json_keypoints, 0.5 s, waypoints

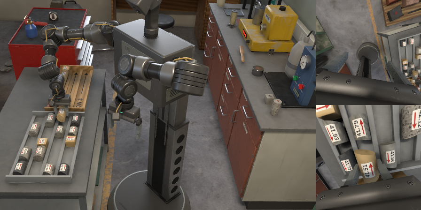R 352 -382 905, 0 0 -100, 77 -64 0, 47. L 385 246 1242, 0 0 -100, 34 -94 0, 110. Base. Camera 978 1039 2128, -55 -57 -61, -75 66 5
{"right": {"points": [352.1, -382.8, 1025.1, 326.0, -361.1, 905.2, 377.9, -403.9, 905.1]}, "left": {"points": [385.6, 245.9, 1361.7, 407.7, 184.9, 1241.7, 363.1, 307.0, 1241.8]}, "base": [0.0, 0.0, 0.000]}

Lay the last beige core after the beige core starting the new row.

{"right": {"points": [329.9, -412.3, 1065.9, 321.6, -388.6, 946.0, 337.5, -435.1, 945.8]}, "left": {"points": [384.8, 246.7, 1361.7, 406.8, 186.1, 1241.4, 362.5, 308.3, 1242.0]}, "base": [0.0, 0.0, 0.001]}
